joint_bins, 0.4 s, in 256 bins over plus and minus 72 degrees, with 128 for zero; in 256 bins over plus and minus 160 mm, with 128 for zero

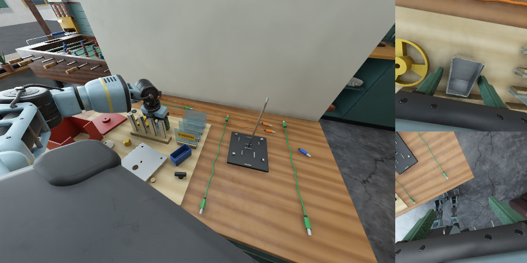R joints 148 54 -86 107 -57 114 -120, 379 -281 405, -1 0 -100, 0 -100 0, 110. L joints 93 70 -85 91 -100 72 -148, 504 480 32, 14 2 -99, 17 -99 0, 72. Torso joints 453. Base. Head 32 45. Camera 155 43 520, 60 37 -71, 53 -85 0

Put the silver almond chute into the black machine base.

128 128 128 128 128 128 128 255 128 128 128 128 128 128 128 81 128 128 128 128 128 128
